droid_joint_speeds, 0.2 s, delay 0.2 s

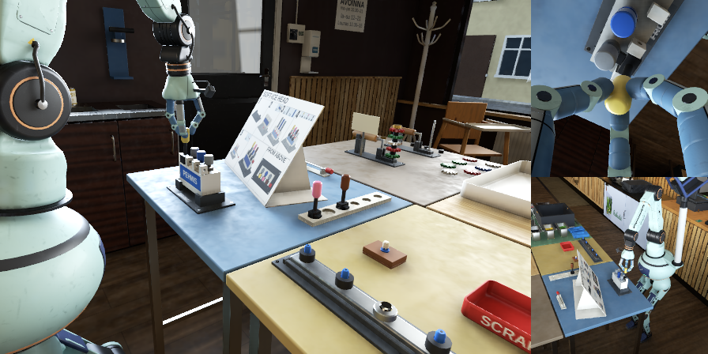R joints -21 3 126 -4 35 -147, 351 142 179, 12 6 -99, -98 16 -11, 14, tips 0 -14 145, 12 8 145, -15 8 146. Torso joints 256. Base. Camera -114 -675 378, 65 69 -33, 74 -67 4

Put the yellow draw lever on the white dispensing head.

[-0.02, -0.04, 0.03, 0.00, 0.02, 0.01, 0.78, 0.000, 0.000, 0.000, 0.000, 0.000, 0.000, 0.000, 0.000, 0.000, 0.000, 0.000, 0.000, 0.00]
